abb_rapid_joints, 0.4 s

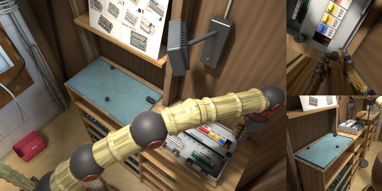R joints 40 45 7 44 0 84 23, 627 -506 105, 0 0 -100, 90 44 0, 22. Torso joints 14. Base. Camera 66 -386 919, 51 35 -79, 55 -84 -1
MoveAbsJ [40.3,45.1,6.7,44.1,-0.1,83.7,23.4], vmax, fine, tool0;
g_MoveTo 22.3;
Set_torso [14.2];
Set_base [0.0,0.0,0.0];

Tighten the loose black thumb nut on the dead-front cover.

MoveAbsJ [40.3,45.2,6.6,43.9,-0.1,84.0,72.7], vmax, fine, tool0;
g_MoveTo 16.6;
Set_base [0.0,0.1,0.0];
